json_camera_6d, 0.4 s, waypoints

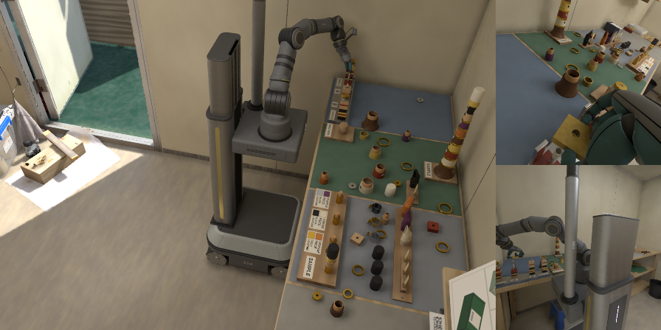R 472 -442 2118, 34 62 71, 2 75 -66, 20, tips 14 17 91, 14 61 91, 6 37 54. Base. Camera 1318, 1 -71 -70
{"arm": {"position": [0.472, -0.442, 2.118], "rotation": [0.939, -0.244, -0.244, 0.022, 0.748, -0.663], "gripper": 0.020, "thumb": [0.014, 0.017, 0.091], "index": [0.014, 0.061, 0.091], "middle": [0.006, 0.037, 0.054]}, "base": [0.000, 0.000, 0.000]}

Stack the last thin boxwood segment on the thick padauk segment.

{"arm": {"position": [0.476, -0.445, 2.129], "rotation": [0.907, -0.158, -0.391, -0.165, 0.720, -0.674], "gripper": 0.016, "thumb": [0.014, 0.018, 0.090], "index": [0.014, 0.058, 0.090], "middle": [0.006, 0.037, 0.054]}, "base": [0.000, 0.000, 0.000]}
